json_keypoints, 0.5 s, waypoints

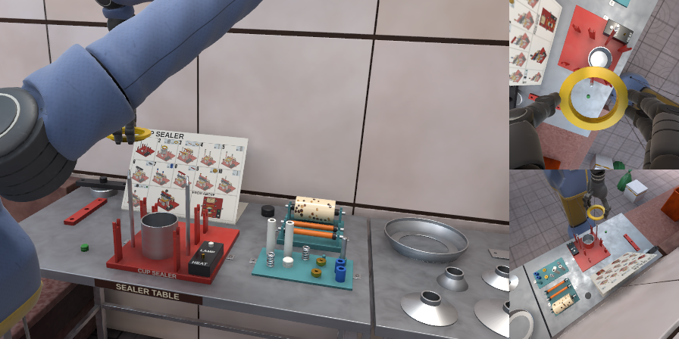R 593 -131 370, 0 1 -100, -94 -34 0, 110, tips 0 -68 177, 15 64 178, -15 64 178. Base. Camera -452 -700 659, 93 20 -32, 22 -97 4
{"arm": {"points": [593.0, -131.9, 490.4, 653.7, -108.5, 370.5, 531.8, -152.6, 370.3], "thumb": [0.0, -68.2, 176.6], "index": [15.2, 64.2, 178.0], "middle": [-15.2, 63.9, 178.1]}, "base": [0.0, 0.0, 0.000]}

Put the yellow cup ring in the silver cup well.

{"arm": {"points": [602.3, -204.4, 431.5, 655.8, -184.8, 311.4, 547.9, -223.6, 311.7], "thumb": [0.0, -51.5, 176.8], "index": [15.2, 51.0, 178.2], "middle": [-15.2, 51.8, 178.3]}}
